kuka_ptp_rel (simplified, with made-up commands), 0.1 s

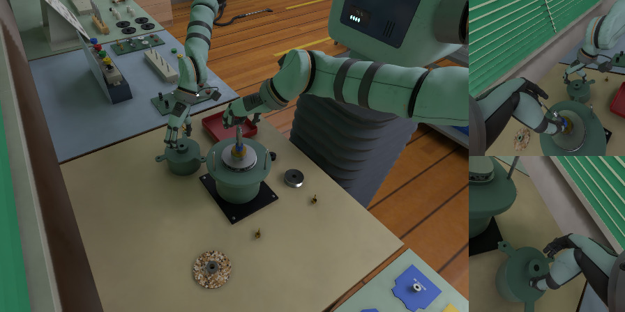R joints 66 50 -87 85 61 -37 56, 549 -175 104, 0 0 -100, 91 42 0, 52, tips 13 7 104, 20 72 105, 5 72 105. L joints 82 48 -85 110 68 -53 95, 463 2 254, -11 -31 -95, -94 35 0, 36, tips 13 -6 105, 13 -72 105, 5 -37 62. Torso joints 355. Base. Camera 761 421 686, -38 -57 -73, -84 54 2

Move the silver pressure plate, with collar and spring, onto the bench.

R: GRIP(52.5)
L: PTP_REL {A1 -1.80, A2 -0.99, A3 -0.91, A4 -1.13, A5 -3.08, A6 1.24, A7 0.47}
L: GRIP(36.2)
